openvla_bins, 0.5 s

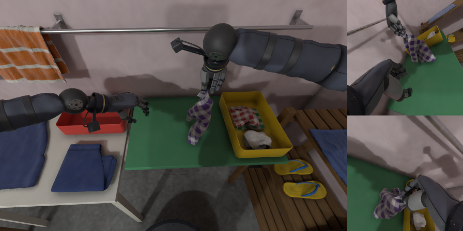R 108 -88 553, -5 73 69, 29 -65 71, 0, tips 17 44 121, 20 57 125, 4 57 125, -12 52 122, -27 55 109. L -129 4 599, 29 48 83, -82 57 -4, 37, tips 15 -21 124, 21 -73 125, 4 -73 125, -13 -73 121, -27 -75 109. Base. Head 0 50. Camera 1418, 0 -64 -77

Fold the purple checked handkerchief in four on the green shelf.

116 115 96 154 97 86 0 128 128 128 128 128 128 128 128 128 128 128 128 128 128 128 108 129 112 133 117 103 105 128 128 128 128 127 128 128 128 128 128 127 128 128 127 128 128 128 128 128 128
